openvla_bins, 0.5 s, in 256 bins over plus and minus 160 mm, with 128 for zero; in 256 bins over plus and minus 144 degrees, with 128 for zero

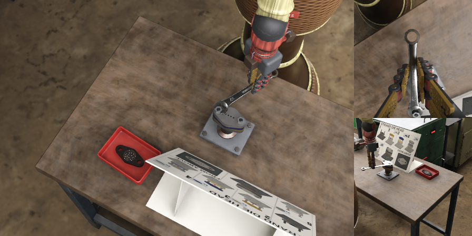R 218 -99 1389, 2 41 91, 57 74 -35, 17. Camera 1356, -2 -42 -91

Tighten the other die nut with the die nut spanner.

130 111 131 128 125 121 0
